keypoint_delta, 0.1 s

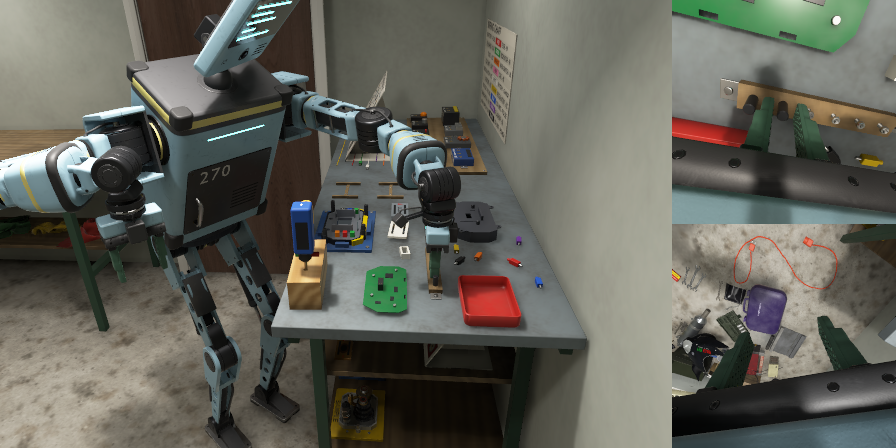R -405 506 854, 1 100 0, 82 0 57, 70. L 198 616 988, -1 100 0, 12 0 99, 23. Base. Camera 650, -2 44 90, 100 4 0

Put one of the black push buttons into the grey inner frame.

R500500500 L500500500497500478503500523 B500500500
